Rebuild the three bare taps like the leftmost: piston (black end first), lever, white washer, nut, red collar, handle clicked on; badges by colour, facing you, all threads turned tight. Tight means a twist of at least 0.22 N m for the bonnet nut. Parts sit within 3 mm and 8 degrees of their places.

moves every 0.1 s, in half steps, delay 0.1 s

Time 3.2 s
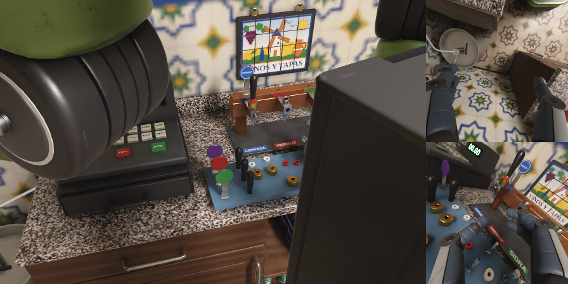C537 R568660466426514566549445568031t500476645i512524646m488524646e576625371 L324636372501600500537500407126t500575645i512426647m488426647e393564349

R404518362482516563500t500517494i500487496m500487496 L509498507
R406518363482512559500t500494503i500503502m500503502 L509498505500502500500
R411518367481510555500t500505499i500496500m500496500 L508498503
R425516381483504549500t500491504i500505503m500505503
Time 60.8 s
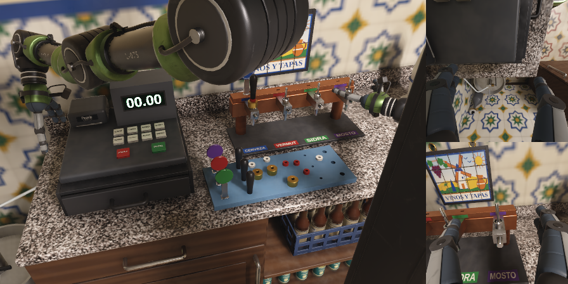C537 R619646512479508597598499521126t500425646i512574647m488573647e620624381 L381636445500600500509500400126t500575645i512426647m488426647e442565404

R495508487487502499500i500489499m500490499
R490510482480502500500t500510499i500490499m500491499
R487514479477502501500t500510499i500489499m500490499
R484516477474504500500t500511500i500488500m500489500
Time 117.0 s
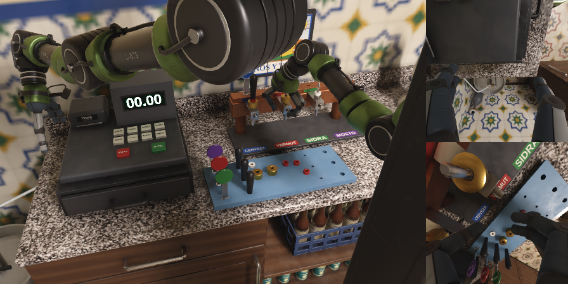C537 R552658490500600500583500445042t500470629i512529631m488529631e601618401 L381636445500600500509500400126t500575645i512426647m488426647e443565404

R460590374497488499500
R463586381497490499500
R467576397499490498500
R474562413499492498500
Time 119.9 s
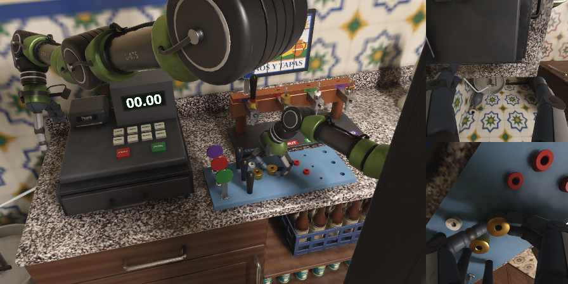C537 R541691458502600499588498453026t500479629i512522630m488521630e606624380 L381636445500600500509500400126t500575645i512426647m488426647e443565404

R532440534502486499500
R553416562503478497500
R572402582504470494500
R581396594503462492500
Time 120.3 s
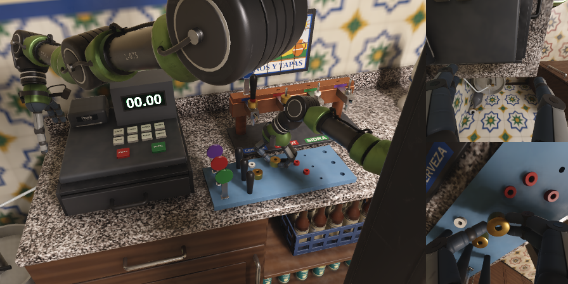C537 R545683463502600500591498459025t500479629i512521631m488521630e606624382 L381636445500600500509500400126t500575645i512426647m488426647e443565404

R586394596503456492500
R587390598505452491500
R586388596505450491500
R584386597503450492500
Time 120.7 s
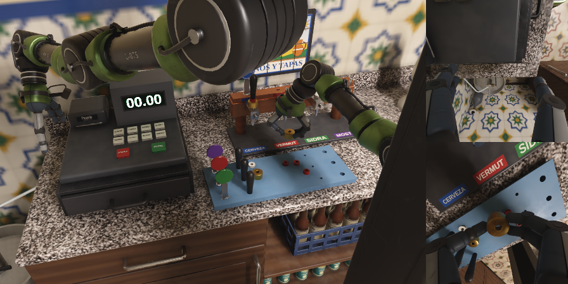C537 R556668477506600502597495477025t500479629i512521631m488521630e605621394 L381636445500600500509500400126t500575645i512426647m488426647e443565404

R585388599500450496500
R588396604498450496500
R593404611496450500500
R591424611492454506500
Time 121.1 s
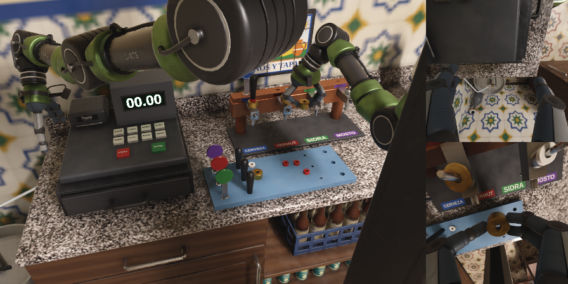C537 R572648495508599507599491509025t500479629i512521631m488521630e605614412 L381636445500600500509500400126t500575645i512426647m488426647e443565404

R585446607487460510500
R566468585487470510500
R543484549
R521492519497492503500
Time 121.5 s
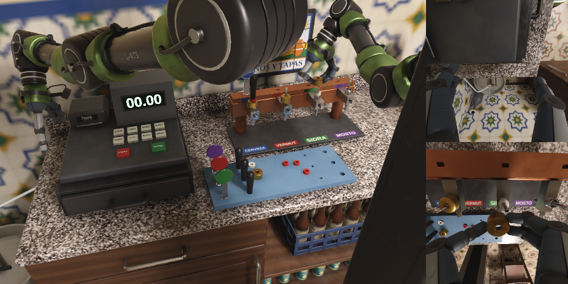C537 R585639513503600502594497533025t500479629i512521631m488521630e609599433 L381636445500600500509500400126t500575645i512426647m488426647e442565404

R507496501
hold
hold
R499502498504500494500
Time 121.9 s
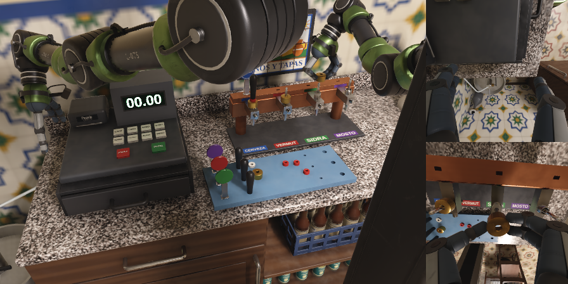C537 R587638516501600500593499536025t500479629i512521631m488521630e610596436 L381636445500600500509500400126t500575645i512426647m488426647e443566404

R500504500504500490500
R499508498504500490500
R499512498
R501518497
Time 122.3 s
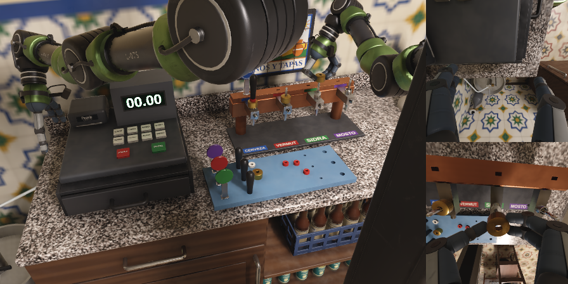C537 R587638516505600502593494536025t500479629i512521631m488521630e609597436 L381636445500600500509500400126t500575645i512426647m488426647e442565404

R503526497
R503538497
R503548497
R503552497
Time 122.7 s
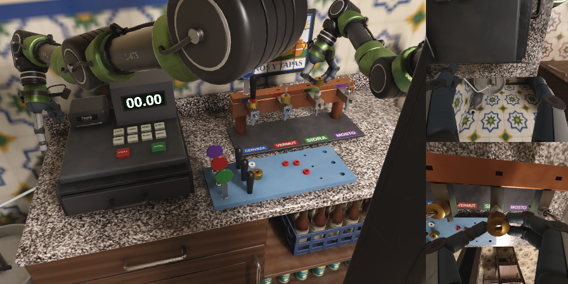C537 R587643516507600503593493536025t500479629i512521631m488521630e608597435 L381636445500600500509500400126t500575645i512426647m488426647e442565404

R504548498
R504538498
R503528497
R503516497
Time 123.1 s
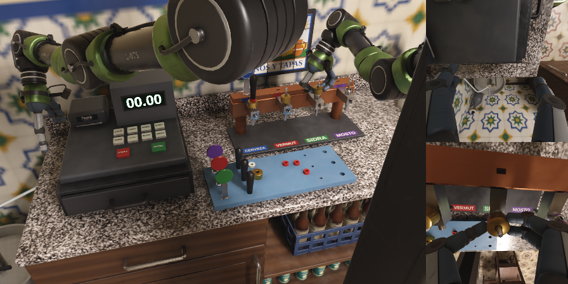C537 R587651516507600502593493536025t500479629i512521631m488521630e609598434 L381636445500600500509500400126t500575645i512426647m488426647e442565404

hold
R501502497t500505498i500494497m500494497
hold
hold
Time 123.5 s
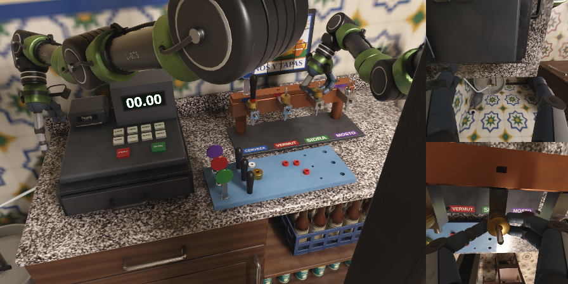C537 R587653516507600503593493536025t500479628i512522631m488521631e609598434 L381636445500600500509500400126t500575645i512426647m488426647e443565404

R499502498499544509500t500508497i500491496m500492496
R499504498497586514500t500510495i500490495m500490495
R499504498498620516500
R499504498500632511500
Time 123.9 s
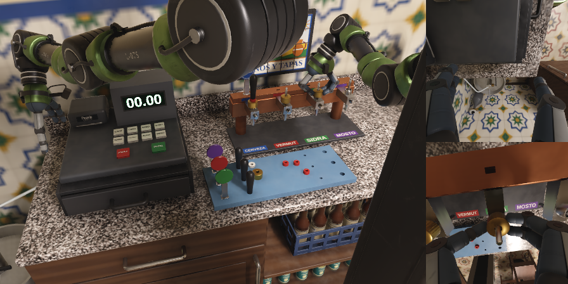C537 R587653516504600501598495518025t500479629i512521630m488521630e610601432 L381636445500600500509500400126t500575645i512426647m488426647e443565404

R499504498501638506500t500511495i500489496m500489496
R499504498502640504500t500512494i500489496m500489496
R499504498502640504500t500513493i500488495
R499504498503632503500t500510495i500491497m500491497
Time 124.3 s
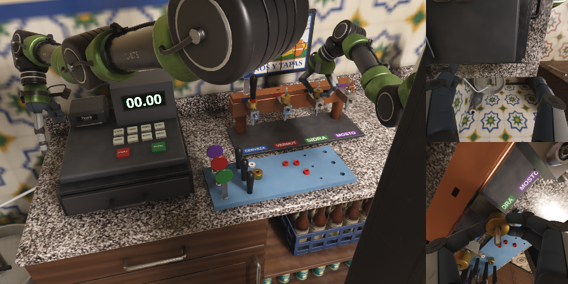C537 R587653516501600499578498438025t500479629i512521630m488521629e610609421 L381636445500600500509500400126t500575645i512426647m488426647e442565404

R499502498503596503500t500503499i500497499m500497499
R499502498503548503500t500499500i500501500m500501500
R498504496503476501500t500498500i500502500m500502500
R498504496500414500500t500497500i500503500m500503500
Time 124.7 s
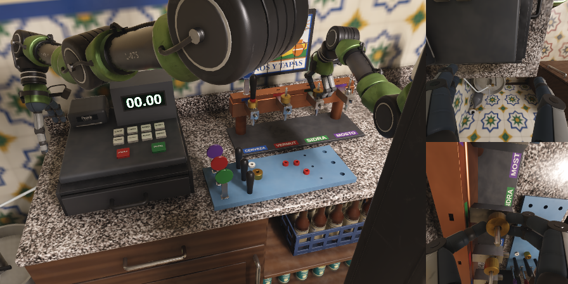C537 R587653516500600499541500409027t500477629i512522630m488521630e608612416 L381636445500600500509500400126t500575645i512426647m488426647e442565404

R501500497500372500500
R502498499501354502500
R502496499502348504500
R502496499502346504500
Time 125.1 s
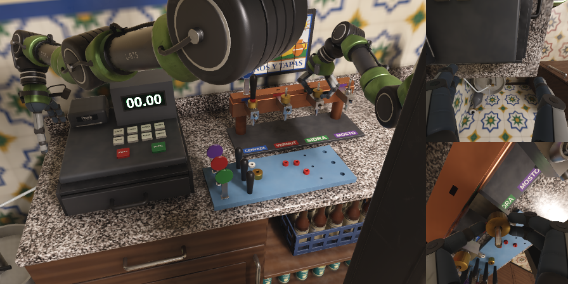C537 R587654516502600499589498455032t500475629i512525630m488524630e610609421 L381636445500600500509500400126t500575645i512426647m488426647e442565404

R502496499502344504500m500501500
R501494497500352504500t500504501i500497501m500497501
R500494496500392504500t500503499i500498500m500498500
R498494496499446503500t500512494i500491497m500491497
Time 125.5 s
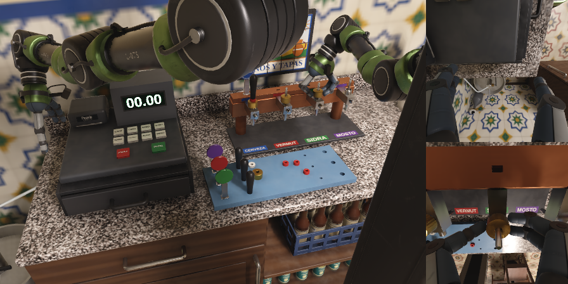C537 R587654516501600500593499537030t500476629i512524630m488523630e610599434 L381636445500600500509500400126t500575645i512426647m488426647e442565404

R501498497499524503500t500503499i500498500m500498500
R501498497500586500500t500508497i500494498m500493498
R501498497500630500500t500512494i500490496m500488495
R501498497500648500500t500511494i500491496m500490495
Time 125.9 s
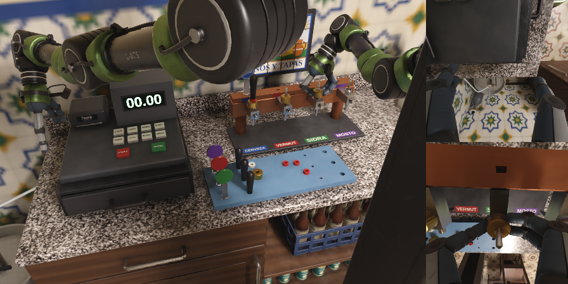C537 R587654516501600500597499525026t500479628i512522630m488522630e610598435 L381636445500600500509500400126t500575645i512426647m488426647e443565404

R501498497501654502500t500512494i500490496m500489495
R501498497502654504500t500510496i500491497m500490496
R500496496503656503500t500509496i500492497m500491496
R500496496503648503500t500506497i500494498m500493497
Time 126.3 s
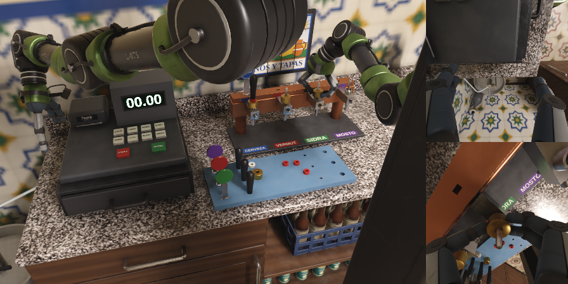C537 R587654516502600499588498452025t500480628i512522630m488522630e610608422 L381636445500600500509500400126t500575645i512426647m488426647e442565404

R500496496505608502500t500503499i500498499m500498499
R500496496505554502500t500500499i500501500m500501500
R500498496503478501500t500499500i500503500m500503500
R500500496500414500500t500498499i500503500m500504500
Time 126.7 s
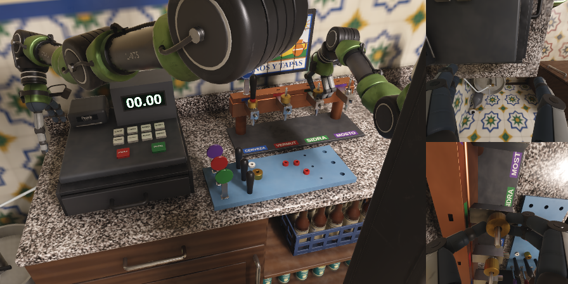C537 R587654516500600500541500409027t500478629i512522630m488522630e608612416 L381636445500600500509500400126t500575645i512426647m488426647e443565404

R501500497500372500500m500503500
R502500499503354501500
R503496501503348503500
R502496499502346504500
